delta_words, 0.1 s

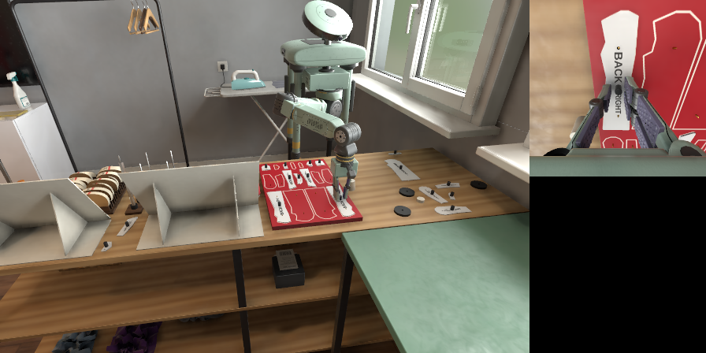R 269 622 948, 0 100 0, -99 0 -12, 21. Base. Camera 666, -2 49 87, 100 4 0

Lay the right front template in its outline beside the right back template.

R right 4 up 22 away 3 open 7 B500500500
